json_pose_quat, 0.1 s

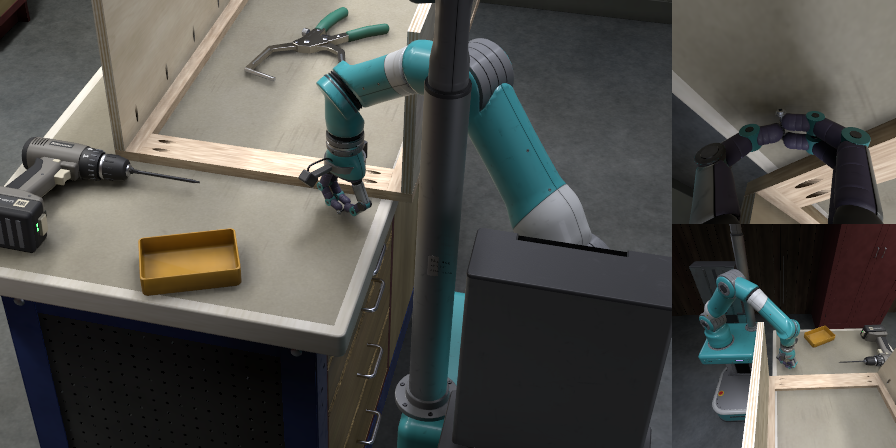R 273 367 12, 0 0 -100, 52 86 0, 0, tips 0 -8 107, 10 5 108, -10 6 108. Camera -1117 17 1137, 75 20 -63, 25 -97 -1
{"arm": {"position": [0.273, 0.367, 0.012], "rotation": [0.002, -0.269, -0.963, 0.000], "gripper": 0.000, "thumb": [0.000, -0.008, 0.107], "index": [0.010, 0.005, 0.108], "middle": [-0.010, 0.006, 0.108]}}

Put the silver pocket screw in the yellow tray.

{"arm": {"position": [0.266, 0.375, 0.029], "rotation": [-0.001, -0.251, -0.968, -0.007], "thumb": [0.000, -0.007, 0.107], "index": [0.010, 0.004, 0.108], "middle": [-0.010, 0.005, 0.108]}}
